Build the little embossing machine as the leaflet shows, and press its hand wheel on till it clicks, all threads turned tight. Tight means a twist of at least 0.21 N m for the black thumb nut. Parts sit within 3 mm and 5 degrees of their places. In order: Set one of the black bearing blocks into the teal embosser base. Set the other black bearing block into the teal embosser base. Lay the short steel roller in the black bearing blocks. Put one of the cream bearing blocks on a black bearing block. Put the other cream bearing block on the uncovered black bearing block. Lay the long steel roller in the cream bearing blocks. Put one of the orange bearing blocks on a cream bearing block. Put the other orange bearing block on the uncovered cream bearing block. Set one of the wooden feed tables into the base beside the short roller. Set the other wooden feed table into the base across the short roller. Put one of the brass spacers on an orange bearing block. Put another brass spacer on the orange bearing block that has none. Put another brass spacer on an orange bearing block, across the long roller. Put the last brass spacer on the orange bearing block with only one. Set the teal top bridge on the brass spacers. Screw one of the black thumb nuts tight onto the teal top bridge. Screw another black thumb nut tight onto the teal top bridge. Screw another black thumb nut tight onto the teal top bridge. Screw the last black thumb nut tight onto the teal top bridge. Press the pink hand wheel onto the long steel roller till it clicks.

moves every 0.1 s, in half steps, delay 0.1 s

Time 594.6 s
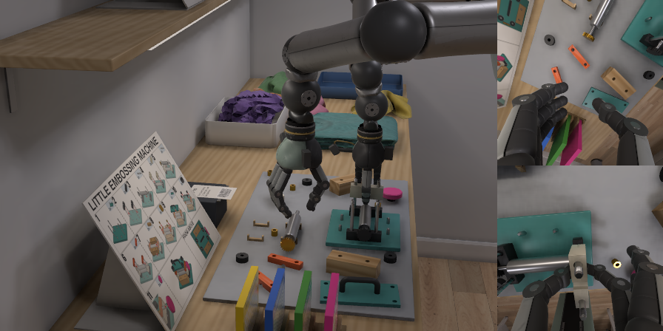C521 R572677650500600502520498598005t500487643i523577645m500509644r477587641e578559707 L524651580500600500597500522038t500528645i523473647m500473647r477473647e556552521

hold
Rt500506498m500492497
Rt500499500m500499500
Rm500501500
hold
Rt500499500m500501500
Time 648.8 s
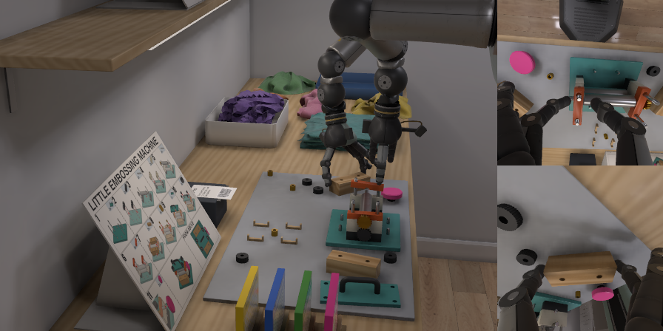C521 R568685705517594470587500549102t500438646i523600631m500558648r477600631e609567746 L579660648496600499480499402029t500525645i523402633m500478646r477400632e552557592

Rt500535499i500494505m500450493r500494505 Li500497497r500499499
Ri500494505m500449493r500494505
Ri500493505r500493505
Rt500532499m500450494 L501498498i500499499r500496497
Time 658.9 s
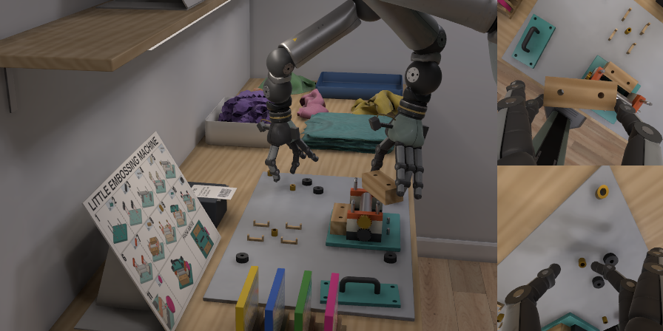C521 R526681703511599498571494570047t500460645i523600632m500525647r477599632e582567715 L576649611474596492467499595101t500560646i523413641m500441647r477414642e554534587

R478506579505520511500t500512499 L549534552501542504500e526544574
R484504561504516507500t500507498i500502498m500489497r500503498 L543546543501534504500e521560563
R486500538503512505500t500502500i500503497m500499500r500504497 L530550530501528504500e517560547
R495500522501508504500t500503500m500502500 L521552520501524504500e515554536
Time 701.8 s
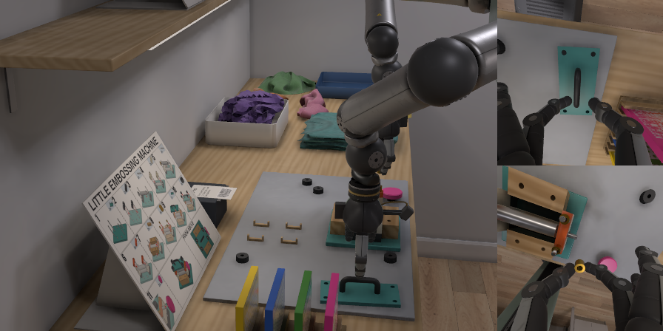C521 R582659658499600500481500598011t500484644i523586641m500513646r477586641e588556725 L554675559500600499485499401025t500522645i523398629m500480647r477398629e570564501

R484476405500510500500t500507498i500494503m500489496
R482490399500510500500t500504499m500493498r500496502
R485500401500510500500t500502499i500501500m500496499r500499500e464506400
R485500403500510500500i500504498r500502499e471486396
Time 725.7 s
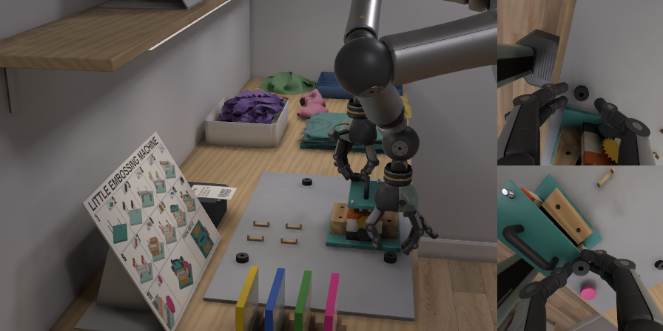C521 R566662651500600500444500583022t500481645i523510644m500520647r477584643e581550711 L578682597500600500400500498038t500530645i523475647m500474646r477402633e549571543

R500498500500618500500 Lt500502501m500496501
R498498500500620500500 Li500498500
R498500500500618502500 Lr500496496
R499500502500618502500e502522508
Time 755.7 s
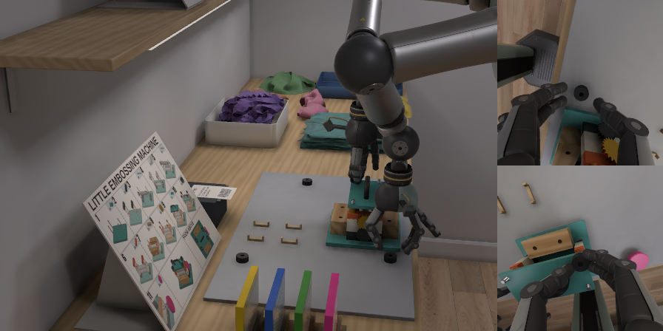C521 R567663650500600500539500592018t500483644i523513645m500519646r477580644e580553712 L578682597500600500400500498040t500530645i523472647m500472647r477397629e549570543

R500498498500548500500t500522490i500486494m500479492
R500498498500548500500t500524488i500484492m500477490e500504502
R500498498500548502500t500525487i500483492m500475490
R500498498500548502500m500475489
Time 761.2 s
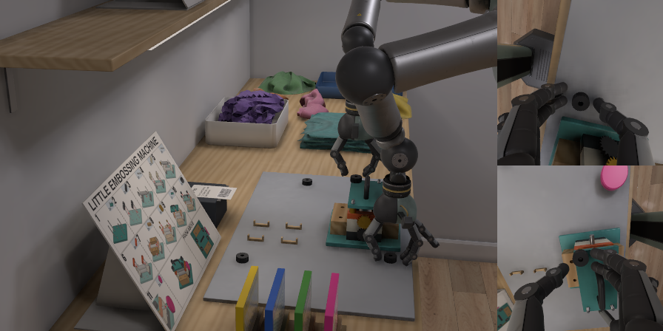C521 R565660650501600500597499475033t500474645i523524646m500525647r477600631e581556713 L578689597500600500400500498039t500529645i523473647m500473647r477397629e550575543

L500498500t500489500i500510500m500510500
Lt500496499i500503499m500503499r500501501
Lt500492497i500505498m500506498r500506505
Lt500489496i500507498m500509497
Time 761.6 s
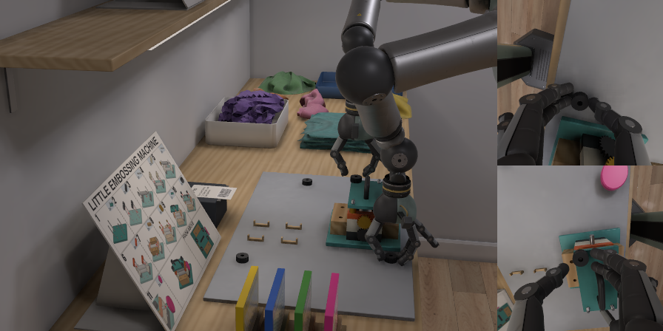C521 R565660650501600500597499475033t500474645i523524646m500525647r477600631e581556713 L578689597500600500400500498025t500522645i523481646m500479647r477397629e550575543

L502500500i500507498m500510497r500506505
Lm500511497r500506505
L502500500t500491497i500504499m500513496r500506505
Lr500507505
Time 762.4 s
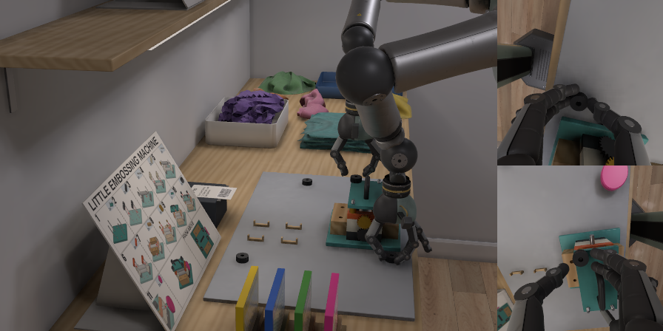C521 R565660650501600500597499475033t500474645i523524646m500525647r477600631e581556713 L578689597500600500400500498022t500519644i523490644m500479647r477412640e550575543

Lr500503502
hold
R502496501t500498500i500502500m500502500 Lr500501500
R498490511t500497500i500504500m500503500 L502488500r500500499
R493486524500502500500m500503500 L502472500
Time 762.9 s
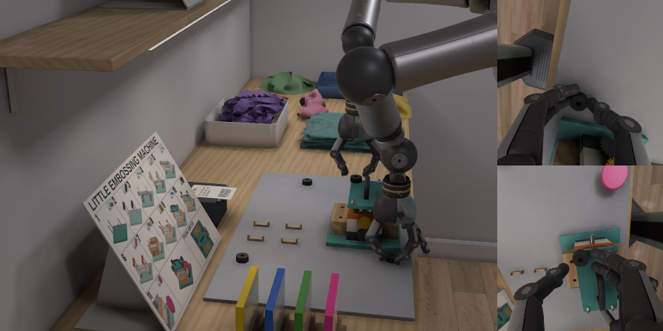C521 R565659650501600500597499475033t500474645i523524646m500525647r477600631e581556713 L578689597500600500400500498022t500519644i523490644m500479647r477416643e550575543

R484484553500504500500 L500446502r500503501
R475486578500504500500 L501424504r500505502
R469490594498508500500 L495412512498502500500
R466494600499512502500 L489408521e491428512
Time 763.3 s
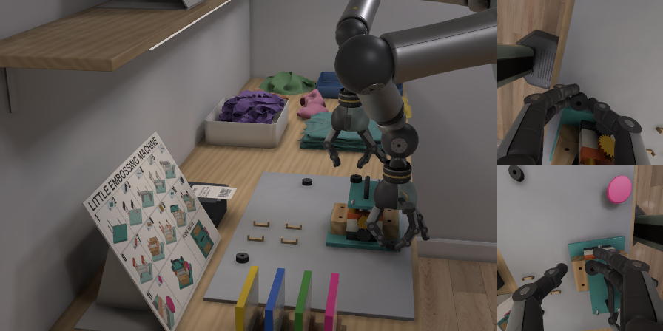C521 R561657660501600500596499473039t500471645i523528646m500528647r477600631e586553721 L577678597500600501400500498022t500519644i523490644m500479647r477419644e549568542

R465496603500512502500 L475414535
R464498601500510500500 L462432548500502500500
R466506599500508500500 L453460561
R465514595500510502500 L448482568
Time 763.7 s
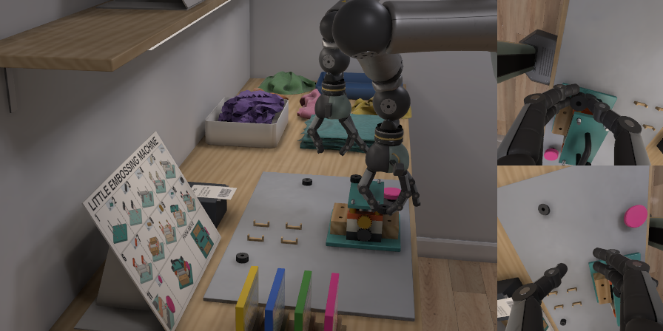C521 R553656683500600500594499465039t500471645i523528646m500528647r477600631e595552734 L572660604500600500400500500022t500519644i523490644m500479647r477422645e547554545

R468528590500512502500e516510515 L453494561498502500500
R472540581502510500500 L464498548
R478550565500508502500 L477500532
R483562549500508502500 L484498520
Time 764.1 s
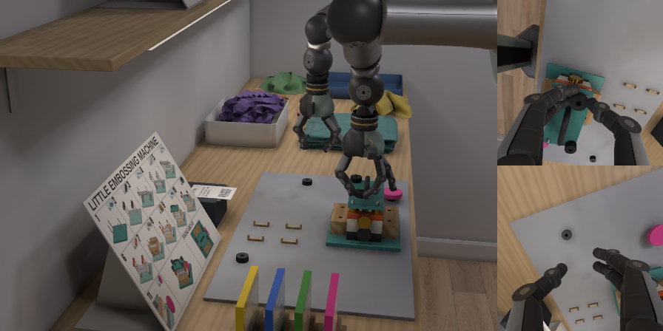C521 R545662703501600500591499458039t500471645i523528646m500528647r477600631e600554738 L561658617500600499400500501022t500519644i523490644m500479647r477422645e546553556

R489568533502506501500 L492498510
R494564518500506502500 L495500505
R498552509 L499500502
R499536502500502502500
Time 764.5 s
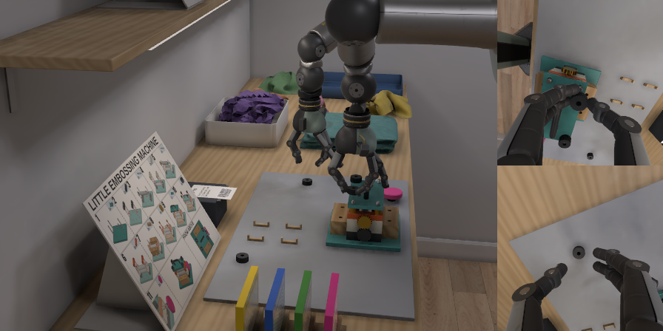C521 R542675711500600500589500454039t500471645i523528646m500528647r477600631e599562737 L558658621500600499400500501022t500519644i523490644m500479647r477422645e546553558

R501520498502502501500
R501512498
R503506497
hold
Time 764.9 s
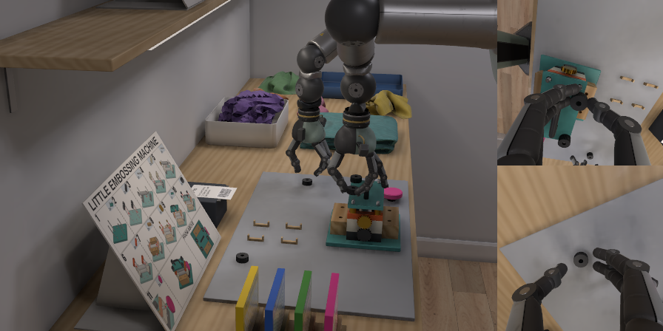C521 R542683712499600500588501452039t500471645i523528646m500528647r477600631e598566736 L558658621500600500400500501022t500519644i523490644m500479647r477422645e546553559

hold
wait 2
Lt500492498m500515495
R501496498 L501500496e500494500
R501496496
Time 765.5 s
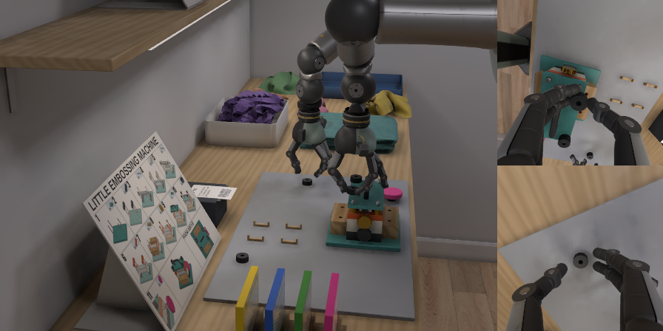C521 R542683712499600500588501452039t500471645i523528646m500528647r477600631e598567736 L558658621500600500400500501022t500519644i523490644m500479647r477422645e546553559

hold
hold
hold
L503498495
L503500493
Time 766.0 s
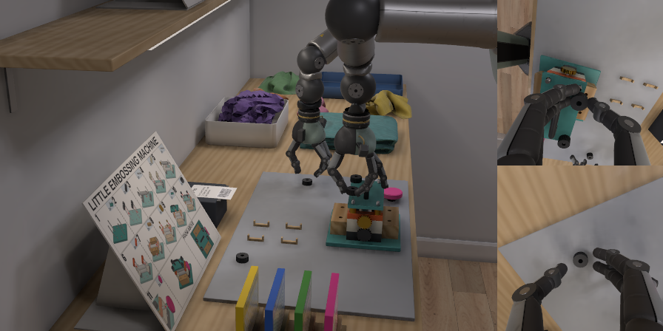C521 R542683712499600500588501452039t500471645i523528646m500528647r477600631e598567736 L558658621500600500400500501022t500519645i523490644m500479647r477422645e546552559

L502502491
L504504491
L504504489
L502502489
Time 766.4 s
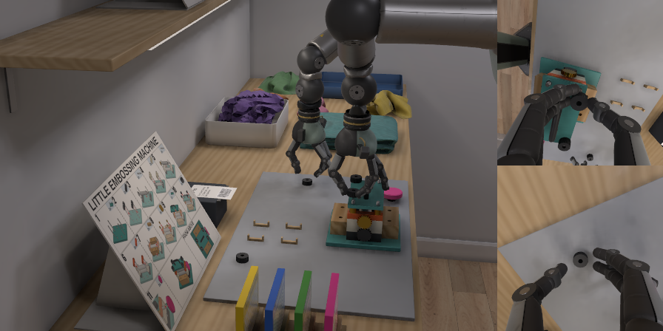C521 R542683712499600500588501452039t500471645i523528646m500528647r477600631e598567736 L558659619500600500400500501022t500519645i523490644m500479647r477422645e546552558

L502502489
L502506491
L503508495
L503506497
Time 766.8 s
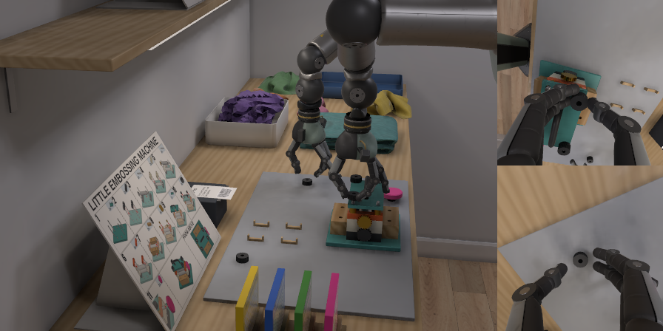C521 R542683712499600500588501452039t500471645i523528646m500528647r477600631e598567736 L559660618500600500400500501022t500519645i523490644m500479647r477422645e546553556

L502506500
L502506500
hold
L504500499t500489496i500501500
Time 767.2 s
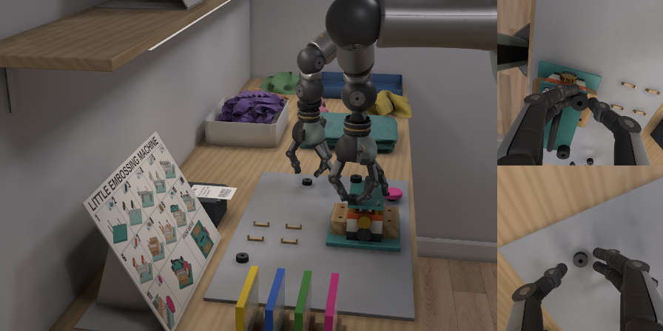C521 R542683712499600500588501452039t500471645i523528646m500528647r477600631e598567736 L558662618500600500400500501022t500520645i523490644m500480646r477422645e546554556

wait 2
L502500500500550500500
L502498500500600500500
L502498501500618500500e501474514
L504500501500618498500
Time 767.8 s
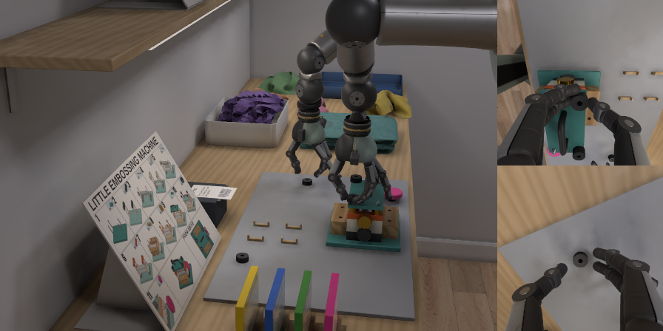C521 R542683712499600500588501452039t500471645i523528646m500528647r477600631e598567736 L558662618500600500407500536022t500520645i523491644m500480646r477422645e546552557

L504500501500616500500
L506500501500618500500e503474520
L508498498500620500500
R502498500 L508500498498620500500
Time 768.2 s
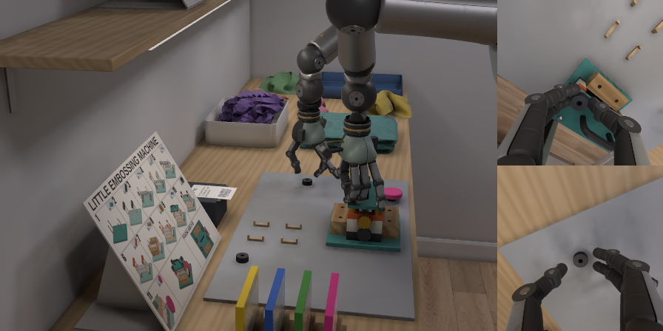C521 R542683712499600500588501452039t500471645i523528646m500528647r477600631e598566736 L559662618500600500459500591022t500519645i523491644m500480646r477422645e547546561

L508500498498620500500
L509500496500618498500e502486510
L509500496500616498500e500496502
L509500494500620498500t500493498m500512496
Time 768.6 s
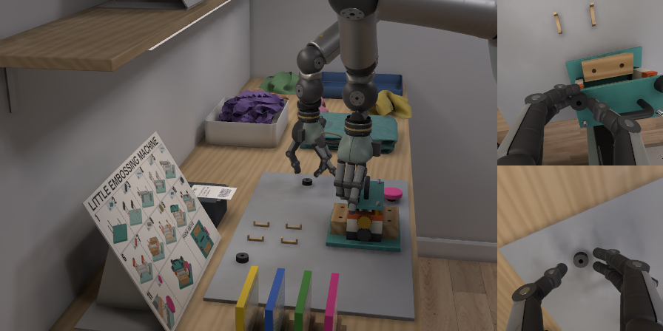C521 R542683712499600500588501452039t500471645i523528646m500528647r477600631e598566736 L559662618500600500555500584022t500519645i523491644m500479647r477422645e548542564

L506500492500618498500t500498499m500504499
L506498492500610500500t500501500m500501500
L506498492500570500500t500501500i500499500m500501500
L505500495500524500500t500502500i500498500m500501500
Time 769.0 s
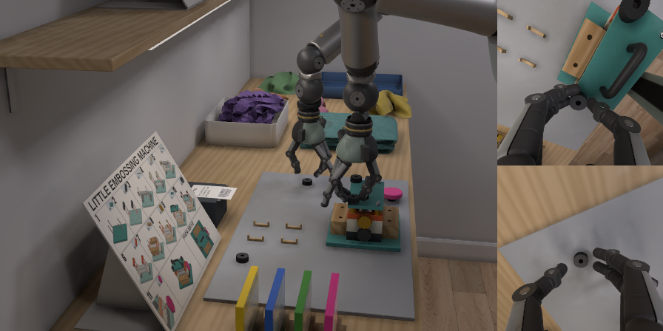C521 R542683712499600500588501452039t500471645i523528646m500528647r477600631e598566736 L560662618500600500599500511024t500519645i523491644m500477647r477422645e549538566

Lt500502500m500501499
Lt500504500i500496500m500499499
Lt500505500i500491501m500497499r500492496
Li500489502r500487493
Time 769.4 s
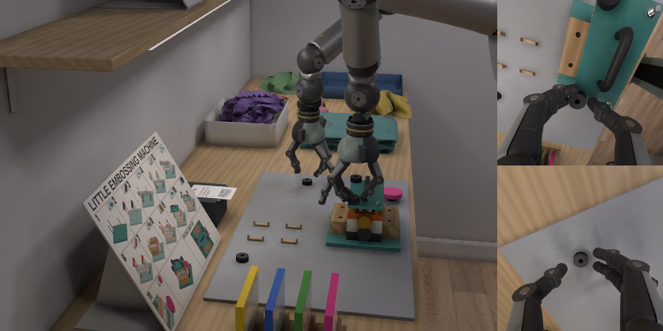C521 R542683712499600500588501452039t500471645i523528646m500528647r477600631e598566736 L560662618500600500600500500027t500520645i523489644m500475647r477422645e549537567

L501498498500492500500t500503500i500490502r500486492
L500498500500450500500t500502500i500494502r500487492
L499498502500406500500i500496501m500501500r500489493e490542476
L497498503502384500500i500498501m500502500r500491493
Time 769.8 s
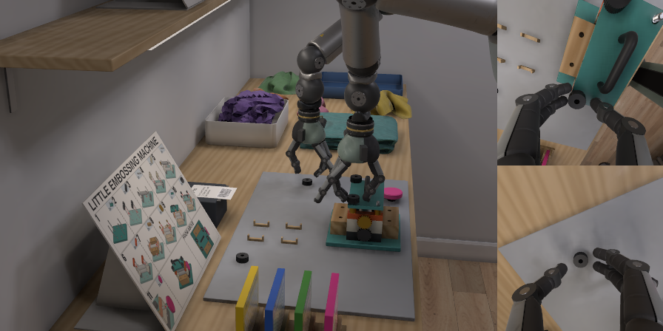C521 R542683712499600500588501452039t500471645i523528646m500528647r477600631e598566736 L560662618500600500599500516034t500525645i523478646m500473646r477408637e548539566

L496498501502380501500m500503500r500494495
L497498505502382501500
L501500504500380500500t500502501
L499498502500384500500r500499499
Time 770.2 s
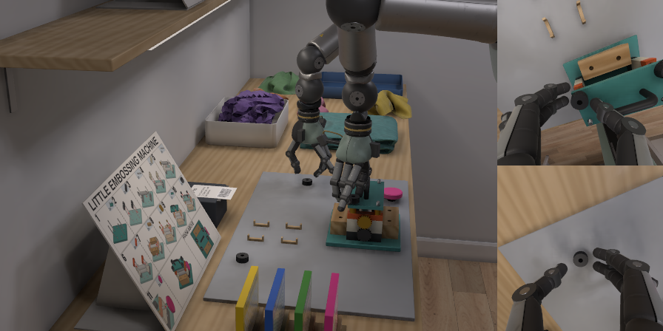C521 R542683712499600500588501452039t500471645i523528646m500528647r477600631e598566736 L559662618500600500560500580032t500525644i523476646m500475646r477399630e547547560

L498498500500382502500
L500498498500382502500e499524488
Re495500495 L501498496500380500500t500498500i500502500m500501500
L501498496502382500500t500494500i500505500m500504500
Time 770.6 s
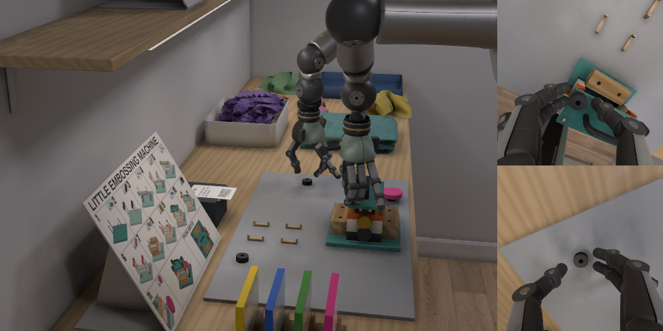C521 R542683712499600500588501452039t500471645i523528646m500528647r477600631e598567736 L558662619500600500465500594033t500526645i523476647m500476646r477398629e546553557

L501498498502382501500m500504500
L503504495500384500500t500495500i500505500m500499500
L501500498500398500500t500499500i500501500m500501500
L501500498500480500500t500496498i500503499m500503499r500502502
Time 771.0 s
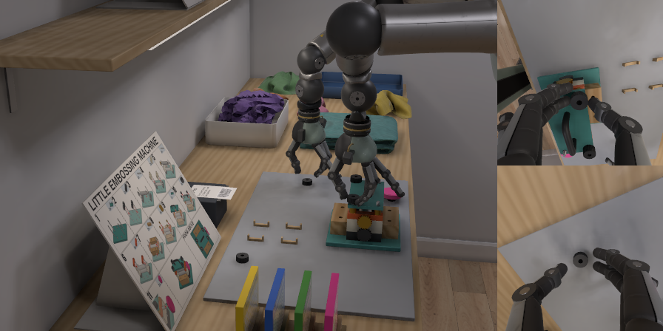C521 R542683712499600500588501452039t500471645i523528646m500528647r477600631e597566736 L558662618500600500409500542026t500522645i523480647m500478647r477398629e546559554

L502500500500568500500t500492497i500505498m500508498r500506505e498482509
L502498501500610500500t500489495i500507497m500510497
L502498501498618500500t500490497r500506505
L504498499498618500500i500504499m500510497r500506505
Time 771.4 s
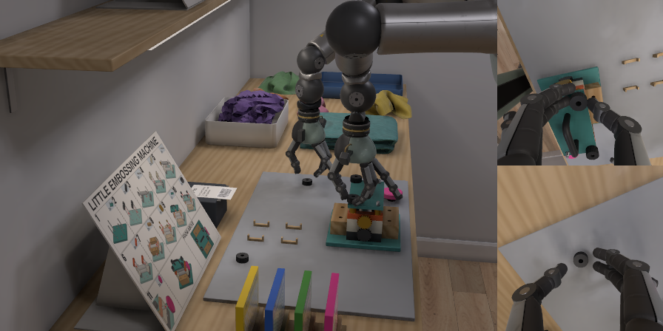C521 R542683712499600500588501452039t500471645i523528646m500528647r477600631e598566736 L558662618500600500417500556023t500519644i523485645m500478646r477402633e546557555

L504498499500620500500m500511497r500507505
L504498499500620500500t500491497i500502500r500507505e501474512
L504498499500618500500m500512497r500506504
L503498497500618500500r500506504
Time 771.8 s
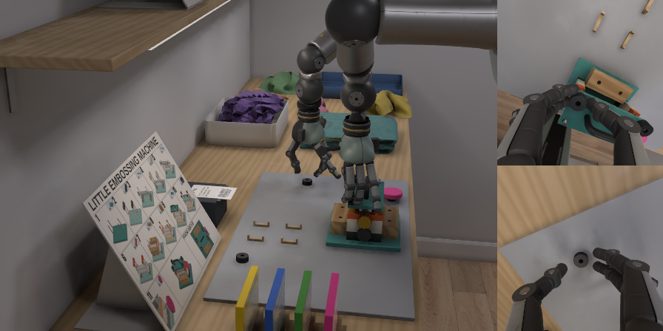C521 R542683712499600500588501452039t500471645i523528646m500528647r477600631e598566736 L558662619500600500492500600022t500518644i523489644m500478646r477409638e546552558

L503498497500618500500e504470518
L503498497498620500500
L503498497498618500500t500493498i500501500m500510498
L503498495500618498500t500498499i500501500m500503499r500499499
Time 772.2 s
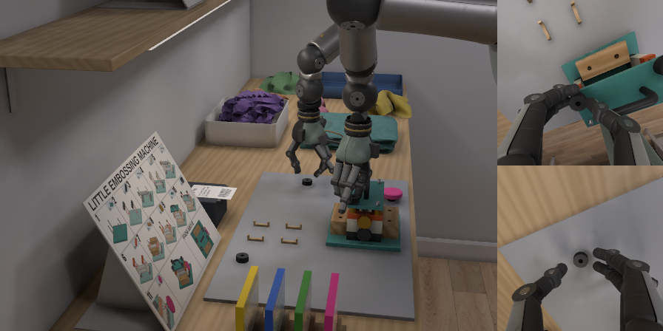C521 R542683712499600500588501452039t500471645i523528646m500528647r477600631e598566736 L559662619500600499573501569022t500517644i523490644m500478647r477415642e547545562

L501498496500602498500t500501500i500499500m500500499
L501498498500520500500m500499500
L500498500502430501500t500501500i500498500m500499500e496514491
L500498500502388501500i500498500m500499500
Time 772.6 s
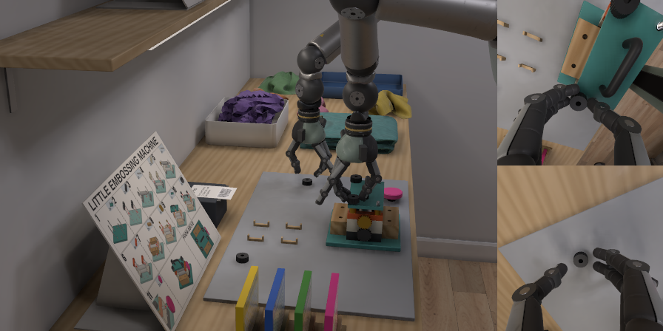C521 R542683712499600500588501452039t500471645i523528646m500528647r477600631e598566736 L559662618500600499599500517025t500519644i523490644m500477647r477414641e548542564

L500498500502380500500t500503500i500496500m500497500
L500500498502382500500t500504500i500496501m500496500
L500500498500380500500m500497500
L500500498500382500500t500503500i500493501m500499500r500493495e498522492
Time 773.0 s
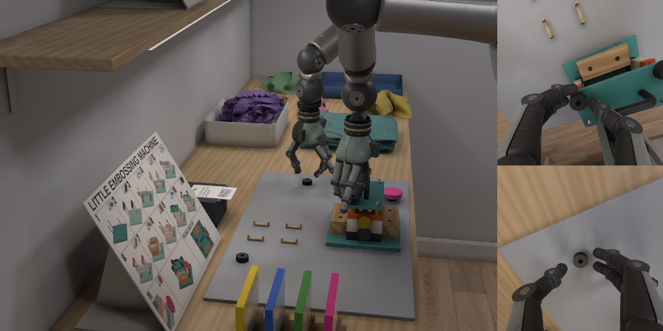C521 R542683712499600500588501452039t500471645i523528646m500528647r477600631e597566736 L559662619500600500551500586030t500521644i523486644m500474647r477414641e547548560

L500498498500380502500t500503500i500492502m500502500r500488492
L500498498500382502500i500493502r500487491
L501498498502382500500t500499501i500499502r500489491
L501498496502384500500t500496501i500503501m500504500r500494495
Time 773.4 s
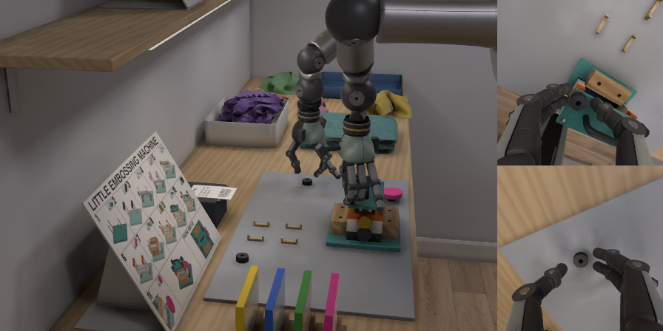C521 R542683712499600500588501452039t500471645i523528646m500528647r477600631e597566736 L558662618500600500475500597033t500524645i523480645m500473647r477405636e546553557

L501500496500380500500t500496500i500505500m500505500e500522490
L501500498500382500500t500494500i500505500m500505500
L503498497500392502500t500498500i500501500m500501500
L503498497500432502500t500496499i500502499m500503499r500501500
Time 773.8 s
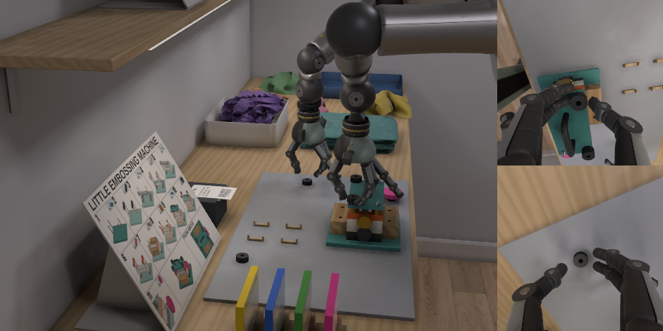C521 R542683712499600500588501452039t500471645i523528646m500528647r477600631e598566736 L558662618501600500409501541027t500522645i523482647m500477647r477398630e546559554

Lt500493497i500505498m500506498r500503503
Lt500488495i500508497m500510497r500506505
Lt500489496m500509497r500506505
L503498497500508500500t500489496i500505498m500510497r500506505
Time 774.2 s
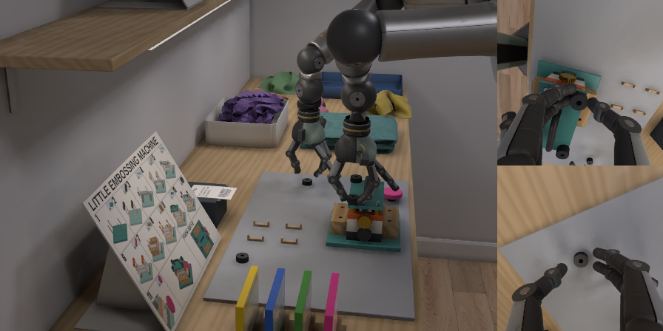C521 R542683712499600500588501452039t500471645i523528646m500528647r477600631e598566736 L558662618500600500400500501023t500519644i523487645m500478647r477400632e547561553

L503498497500550500500r500506505
L501498498500594500500i500502500r500507505e498478509
L502498500500614500500m500511497
L502500500498618500500
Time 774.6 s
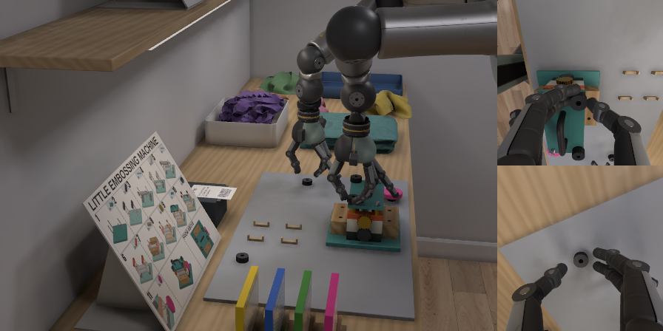C521 R542683712499600500588501452039t500471645i523528646m500528647r477600631e598566736 L558662618500600500407500536023t500519644i523492643m500478647r477407638e546558554

L504500499498620500500
L503498497500620500500e501474514
L503500497500620500500
L503498497500616500500
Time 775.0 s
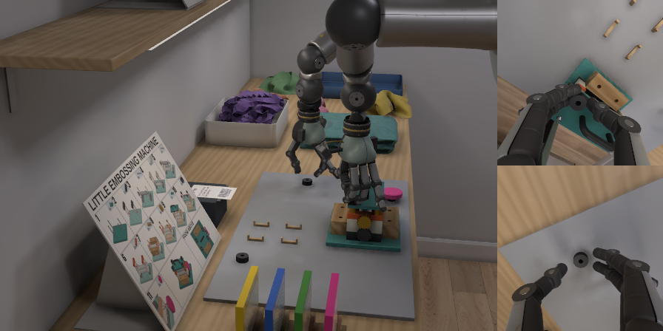C521 R542683712499600500588501452039t500471645i523528646m500528647r477600631e598566736 L558662618500600500460500591023t500518644i523492644m500478647r477415642e546553557

L503498497500618500500e503472520
L503500497500620500500
L501500498500620500500
L503500497500618500500t500492498m500509498r500497498
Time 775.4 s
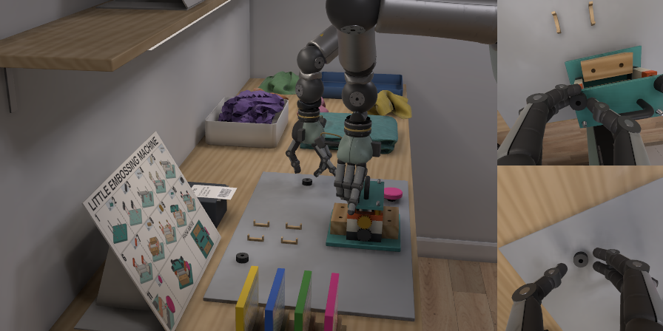C521 R542683712499600500588501452039t500471645i523528646m500528647r477600631e597566736 L559662619500600500546500589023t500518644i523492644m500478647r477415642e547547561

L503498495500618500500t500498499m500503499r500499499
L503498495500602500500t500501500m500499500r500499500
L502498500500518500500i500499500
L500498500500432500500t500501500i500498500r500498499e499514494
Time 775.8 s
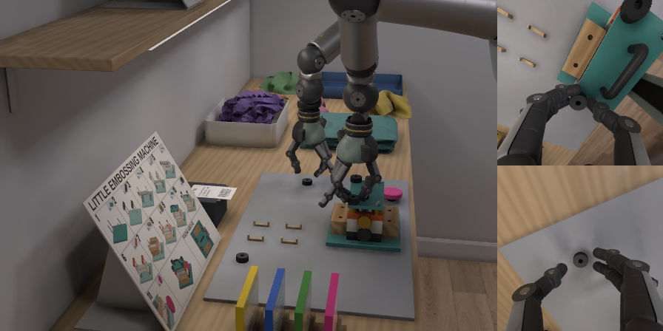C521 R542683712499600500588501452039t500471645i523528646m500528647r477600631e597566736 L559662618500600500599500514025t500519644i523492644m500477647r477416643e548542564

L500498500500390500500t500501500m500499500
L500498500502380500500t500504500i500495501m500497500r500498499
L498498500502380501500t500506500i500490502m500496500r500493496
L500500498500382500500t500506500i500488502m500497500r500493495e497526488
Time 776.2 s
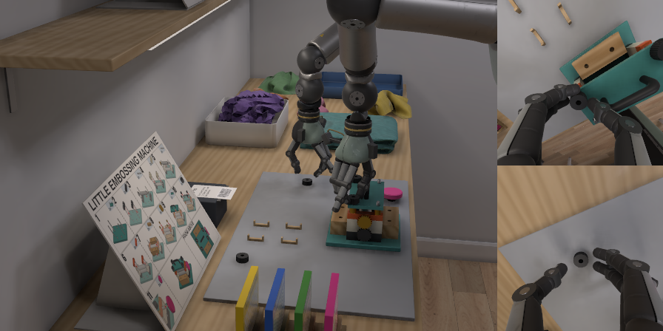C521 R542683712499600500588501452039t500471645i523528646m500528647r477600631e598566736 L559662619500600500568500573027t500520644i523490644m500475647r477414642e547546561

L500500498500382500500i500489502m500500499r500489491
L500498498500380502500t500502500r500492494
L499498496500380502500m500503500r500492494
Re497500495 L499498496502382500500t500499500i500501500m500501500r500490492e499522488
